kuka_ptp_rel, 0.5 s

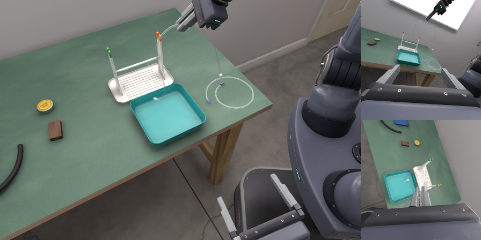R joints -67 28 -57 77 -19 61 173, 555 -144 364, 57 -22 -79, 29 -85 44, 4. L joints 31 13 -5 118 61 81 54, 393 212 214, 35 -92 -19, -89 -39 24, 110. Torso joints 451. Camera 523 408 726, 4 -59 -81, -100 -7 0

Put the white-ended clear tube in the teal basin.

R: PTP_REL {A1 4.56, A2 5.65, A3 1.33, A4 -1.15, A5 3.83, A6 -3.85, A7 0.13}
R: GRIP(0.0)
L: PTP_REL {A1 0.00, A2 0.06, A3 0.00, A4 -0.01, A5 0.01, A6 -0.02, A7 -0.04}
